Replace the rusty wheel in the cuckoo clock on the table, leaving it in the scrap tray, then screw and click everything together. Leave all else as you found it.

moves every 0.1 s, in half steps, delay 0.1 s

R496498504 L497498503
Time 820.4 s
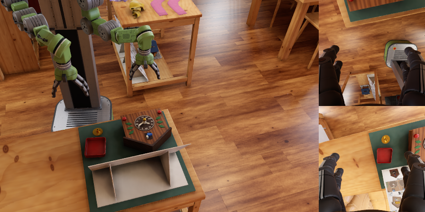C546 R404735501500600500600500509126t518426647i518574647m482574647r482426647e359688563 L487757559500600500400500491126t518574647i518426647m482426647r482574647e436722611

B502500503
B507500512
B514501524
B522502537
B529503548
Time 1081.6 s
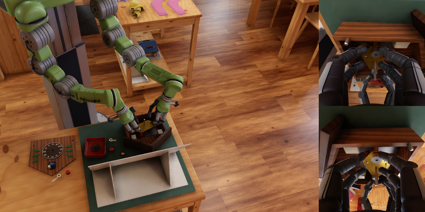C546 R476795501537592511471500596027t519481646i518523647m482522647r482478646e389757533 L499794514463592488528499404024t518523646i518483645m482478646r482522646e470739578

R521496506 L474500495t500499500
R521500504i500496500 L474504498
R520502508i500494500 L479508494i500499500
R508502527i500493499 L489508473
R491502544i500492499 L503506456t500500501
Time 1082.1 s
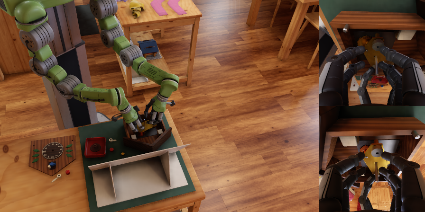C546 R481794503537592512471500596032t519479647i518526647m482522647r482478646e393756532 L495793513463592488528499404027t519522646i518479647m482478646r482522646e468740578

R481500535i500496499 L512506467
R478498512i500501500 L518498490
R476502502t500505498 L519498504i500508499
R476502499t500507498 L521496506i500510498
R474502498t500509497 L521496506i500512498
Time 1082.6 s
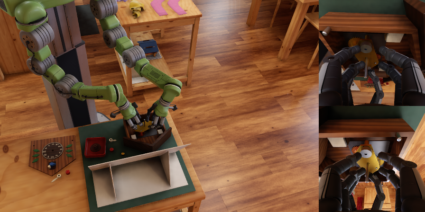C546 R478794508538592510471501596033t518472648i518521646m482522647r482478646e388758536 L498795507462592489528501404036t519522647i518470648m482478646r482522646e472736573

R479504494 L519498509i500513497
R492504473t501506499 L505498527i500512497
R507500455 L491498544i500508498
R516498466t500498501 L480500536i500499500
R518498492 L479500513i500495501
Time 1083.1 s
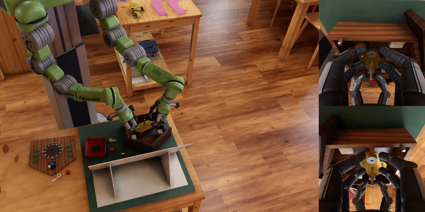C546 R475794502538592511471500596024t519482646i518522646m482522647r482478646e388758534 L501794513462592489528500404022t519522647i518483645m482478646r482522646e472738577

R519498507t500496501 L479500499
R521498506 L474500495i500496501
R523500505t500499500i500495500 L472502495501502501500t498497499
R520500508 L473506494
R505500527i500491499 L488506475t499495498
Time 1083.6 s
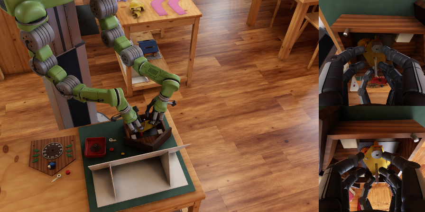C546 R480794503537592512471499596034t519478647i518528647m482522647r482478646e393756532 L496793513463592488528499404030t518524647i518478646m482478646r482522646e468740578

R491500544i500491499 L503506456
R483500533i500496499 L513504466t500501500
R479498511i500501500 L518498490t500502501
R475502501 L520498505i500508499
R474504498t501504500 L521498506i500510498
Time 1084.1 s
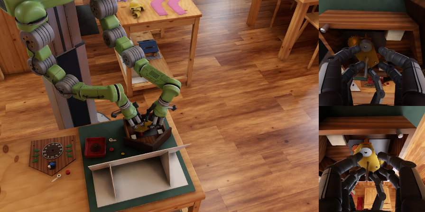C546 R479794508538592511471501596029t518475647i518520646m482522647r482478646e389758536 L497795507462592490527501404035t518521646i518470648m482478646r482522646e471737573

R477506495t501503500 L523498505i500512498
R481504493i500501500 L517498505t501500500i500512497
R504502490 L493494510i500511497
R528496485 L468494517i500509498
R524494489 L468494514i500505499
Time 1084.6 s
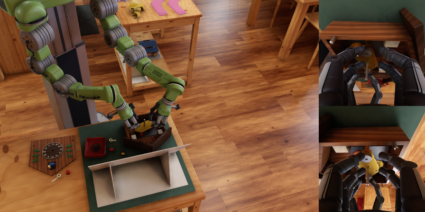C546 R476794506538592511472500596027t519479646i518522647m482522647r482478646e389758535 L500794509463592489528500404026t519522646i518480646m482478646r482522646e471737575

R508496497 L485496508i500503500
Rt500499500 Li500499500
Li500495501
Li500494501
hold
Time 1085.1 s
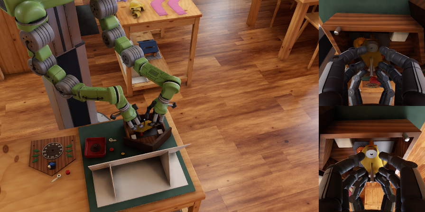C546 R478794505538592511472500596027t519479646i518522647m482522647r482478646e390757534 L497794510463592489527500404024t519522646i518482645m482478646r482522646e470738576

L499500501
hold
R499498501
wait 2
R503502517 L492502485
R507506528 L489506473
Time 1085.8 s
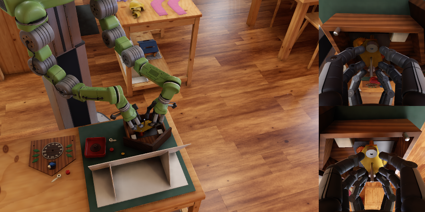C546 R479793505538592511472500596028t519479646i518522647m482522647r482478646e390757534 L497794510463592489527500404028t519522646i518478646m482478646r482522646e470738575

R498506523 L498504482
R486506506t499501500 L511502497i500505500
R479506499501500501500 L519500504i500508499
R477506495t500502500 L523500505i500510499
R474506495e484498502 L524500506i500512498
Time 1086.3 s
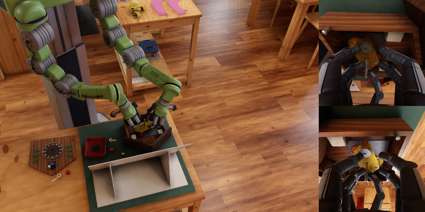C546 R478793508538592510471501596030t517476647i518522647m482522647r482478646e388758536 L498795507462592490528501404036t519522646i518470648m482478646r482522646e472737573

R477506492t501503500e487496502 L520498508499500499500i500513497
R489506473t502502500 L505496527i500512497
R504502455 L489498547i500509498
R515498467 L481498537i500500501
R518496492t500499500 L479498513i500495501
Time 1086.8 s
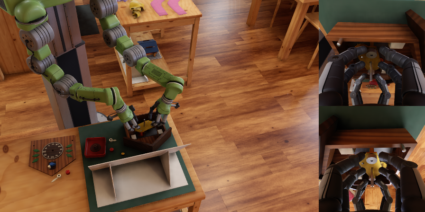C546 R475794501537592511472500596027t519479647i518522647m482522647r482478646e389757533 L500795514463592489528500404022t519522646i518484645m482478646r482522646e470739578

R520498505t499499500 L479498499i500494501
R521498504 L474500495t499499500
R521500504i500495500 L472502495t498496499
R519500509i500492499 L474502492t498493499
R504500528i500490499 L488502475t499491498
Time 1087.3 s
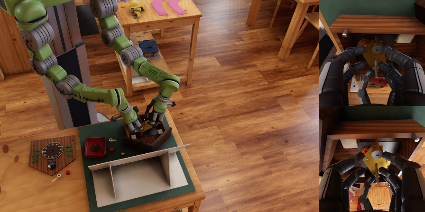C546 R481794502537592512471499596035t518478647i518529648m482522647r482478646e393756532 L495794513463592489528499404034t518528647i518478646m482478646r482522646e467740578

R490500546i500490498 L506500459t500491498
R481500535i500495499 L516498468t500496499
R481498512i500501500 L520498491t500501500
R477502501 L521498504t500503501i500507499
R476504499t501506498 L524498506i500510498
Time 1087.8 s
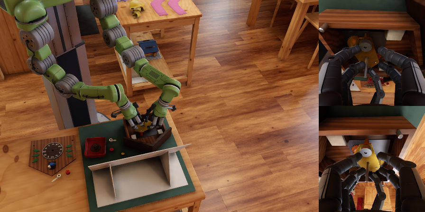C546 R478794508538592510471501596030t518473648i518520646m482522647r482478646e388757536 L497795507462592490528501404034t518520646i518470648m482478646r482522646e472736573

R476506496t501506498i500502500 L523498505i500512498
R478506491 L519498509i500513497
R491504472t502505499 L507498528i500512497
R506500456 L490498546i500510498
R515498467t500499501 L480498536i500500501
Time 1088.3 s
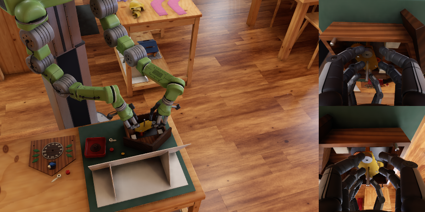C546 R475795504537592511472500596026t519481646i518522646m482522647r482478646e388757534 L501795511463592489528500404024t518522647i518482645m482478646r482522646e471738577

R517498491t499497501 L479498513i500496501
R519498504 L479498499i500494501
R523498505i500498500 L474500495
R523500505i500495500 L472502495
R519500509i500493500 L474504492t500494499
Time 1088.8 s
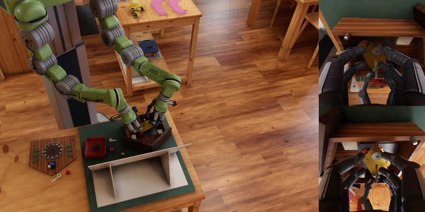C546 R479794502537592512472499596034t518478646i518528647m482522647r482478646e392756532 L497794513463592488528499404032t519527647i518478646m482478646r482522646e468740578

R504502528i500491499 L488504475t500493498
R491502544i500491499 L504504457t500493498
R483500536i500496499 L516500468
R481498512i500501500 L518498492t500501500
R477500501 L521498506t500502501i500507499
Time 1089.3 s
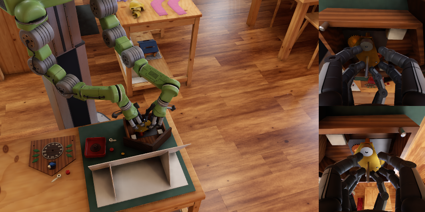C546 R479794508538592510472501596031t518473648i518519646m482522647r482478646e389757536 L496795507462592490528501404033t518519646i518470648m482478646r482522646e471737573

R474502498t501507498 L524498506i500510498
R474504498t501508498 L523498505i500512498
R478506491t501506499i500501500 L517498508i500513497
R493504472 L505496527i500512497
R506500456 L490498546i500509498
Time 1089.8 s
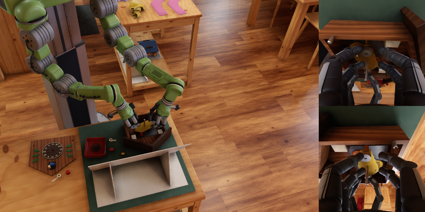C546 R474794506537592511471500596026t519480646i518521646m482522647r482478646e386758535 L501795509462592489528500404027t518522646i518479646m482478646r482522646e473736574

R515496467t500499500 L481500537i500500501
R518498492t500497501 L479498513i500496501
R520498505 L477498498i500494501
R521498506 L474500495
R521500504i500495500 L472502495
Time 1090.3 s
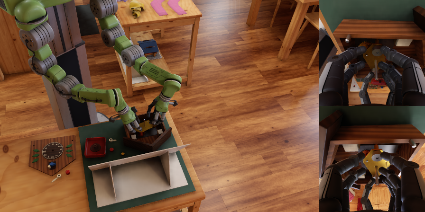C546 R478794502537592512471499596032t519479647i518527647m482522647r482478646e391756532 L498794514464592488528499404031t519526647i518479646m482478646r482522646e469740578

R517500505 L476504496t499494499
R500498514i500492499 L493502490
R485496519i500491499 L512498484t499493498
R483496515i500493499 L514498488t500494498
Ri500499500 Lt500498499
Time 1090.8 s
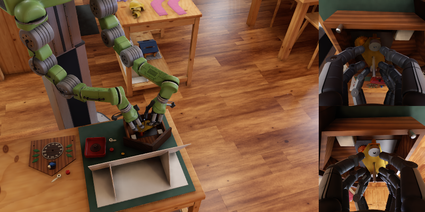C546 R479794505537592511472500596026t519478647i518520646m482522647r482478646e390757534 L497794510463592489528500404027t518520646i518478646m482478646r482522646e470738576

Ri500502500 L499498501t500502500
Ri500503500 Lt500503501
hold
R499492504 L499502501
R497484509i500501500 L499504501500498500500
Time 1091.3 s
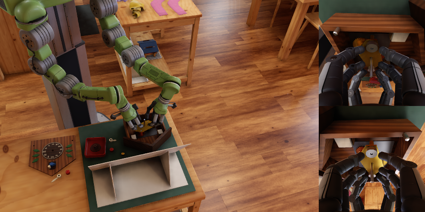C546 R479794505537592511472500596027t519478647i518521646m482522647r482478646e390757534 L497794510463592489528500404028t518522646i518478646m482478646r482522646e470738576

R492484523
R487492534
R488502530
R493512516
R496522504
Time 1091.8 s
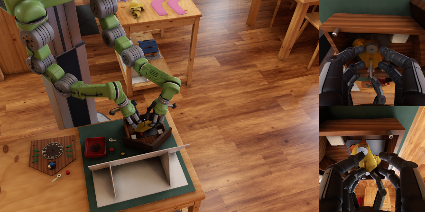C546 R477792511537592511472500596028t519478647i518522646m482522647r482478646e387758537 L497794510463592489528500404028t518522646i518478646m482478646r482522646e470739576

R496522499 L499500499
R496520502 L494500486
Rt500497501 L491500475
L499500480
R496518502t501497502 L514500494i500503500
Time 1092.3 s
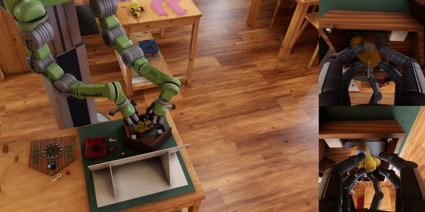C546 R476793511538592509472502596026t518480645i518522646m482522647r482478646e387758537 L496795507462592489528500404032t518522646i518474647m482478646r482522646e470737573

Rt501496502 L521500504i500506499
R497518503 L526500505i500509499
Rt502495502 L524500506i500511498
L520498508i500512497
Rt502495503 L507498528i500512497
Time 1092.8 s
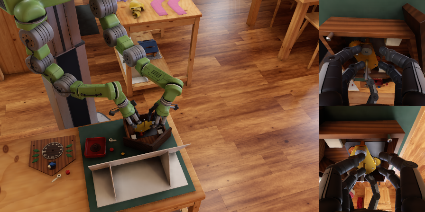C546 R476793511538592509472502596026t518480645i518522646m482522647r482478646e387758537 L501795508462592489529500404032t518522646i518474648m482478646r482522646e473735573

Rt502494503 L490500546
L481500535i500499500
Rt501492503 L479498511i500495501
L479500496
L476504494t500499500i500497501
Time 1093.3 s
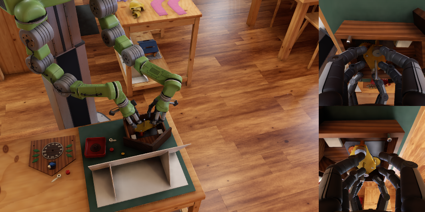C546 R477793511538592509472502596027t519479646i518522646m482522647r482478646e387758537 L499794514464592488529499404027t519523646i518480646m482478646r482522646e469740578

Rt501493503 L472506495
L474508492
Rt501492503 L489508473
L504508455t500500501
L514506464
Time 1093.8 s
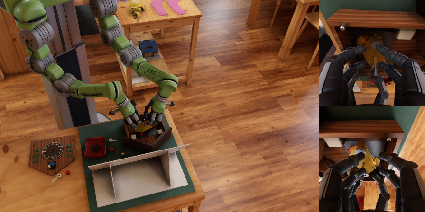C546 R476793511538592509472502596028t518479647i518522646m482522647r482478646e387758537 L495794511464592488529499404024t519518645i518478646m482478646r482522646e468740577

L519500488
L521500504
Rt501491503 L524500506i500508499
L524500504i500510498
L520500502i500511498
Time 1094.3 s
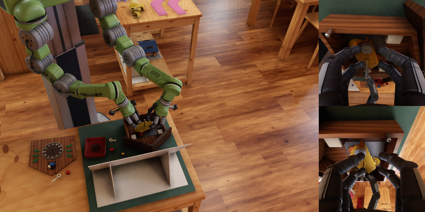C546 R476793511538592509472502596027t518479646i518522646m482522647r482478646e387758537 L500795508462592489529500404034t519522647i518472648m482478646r482522646e473736573

L513498501i500510498
Rt502491503 Li500507498
Rt502490503
Li500503499
L497500503
